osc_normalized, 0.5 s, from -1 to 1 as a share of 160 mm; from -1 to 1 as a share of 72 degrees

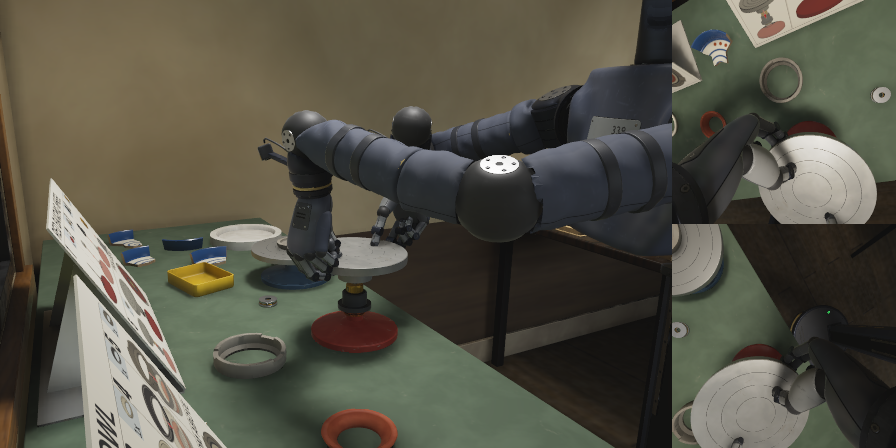R 447 -143 152, 54 45 -71, -54 -45 -71, 18, tips 15 29 123, 24 65 125, 6 59 125, -10 40 65, -21 39 59. L 549 -58 152, -54 -46 -71, -54 -45 71, 19, tips 15 -29 124, 24 -66 125, 6 -59 125, -10 -40 65, -21 -39 59. Base. Camera 644 800 434, -12 -96 -24, -99 12 0

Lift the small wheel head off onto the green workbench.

[-0.088, 0.476, 0.056, 0.000, 0.000, 0.000, 0.98, 0.004, 0.035, -0.016, -0.002, -0.028, -0.009, -0.003, -0.021, -0.008, 0.001, -0.001, -0.023, 0.001, 0.001, -0.016, -0.091, 0.482, 0.055, 0.003, -0.004, 0.002, 0.98, 0.000, -0.048, -0.019, -0.004, 0.029, -0.010, -0.002, 0.029, -0.014, 0.001, 0.001, -0.023, 0.005, -0.004, -0.015, 0.000, 0.000, 0.000]
